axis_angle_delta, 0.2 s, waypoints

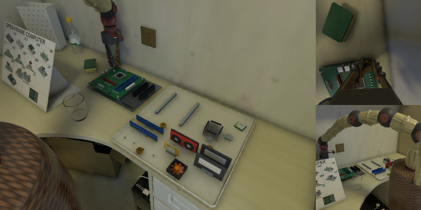R 828 85 826, -3 1 -100, 88 -47 -3, 26. Base. Camera -2 -407 1379, 70 21 -68, 29 -96 0

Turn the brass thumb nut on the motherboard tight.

position: 0.0 -0.1 -0.1; rotation: 0.26 -0.97 0.00 0.4; gripper: 1.6
base: 0.0 0.0 0.0
